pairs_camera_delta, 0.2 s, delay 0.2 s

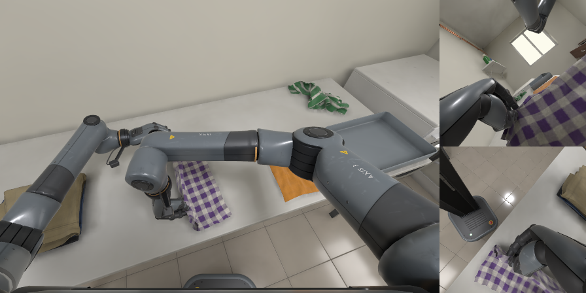R -102 185 567, 62 31 72, -72 60 36, 0, tips 16 46 121, 24 58 124, 6 58 124, -13 54 121. L -193 -13 724, 63 29 72, -71 59 39, 0, tips 17 -44 121, 24 -58 124, 6 -57 124, -13 -53 121. Base. Head 0 52. Camera 1504, 0 -62 -78

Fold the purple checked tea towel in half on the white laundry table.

R: position x=+30 y=-34 z=-27 rotation rx=+1.1 ry=+2.4 rz=-2.0 thumb thumb_x=+4 thumb_y=+19 thumb_z=-10 index index_x=-1 index_y=-13 index_z=-6 middle middle_x=+0 middle_y=-7 middle_z=-3 ring ring_x=+0 ring_y=+0 ring_z=+0 | L: position x=+29 y=-34 z=-27 rotation rx=+0.9 ry=+2.8 rz=-2.2 thumb thumb_x=+4 thumb_y=-20 thumb_z=-10 index index_x=-1 index_y=+15 index_z=-6 middle middle_x=+0 middle_y=+6 middle_z=-2 ring ring_x=+0 ring_y=+0 ring_z=+0 | base forward=+0 left=+0 turn_left=+0.0 | head pan=-0.1 tilt=+0.0
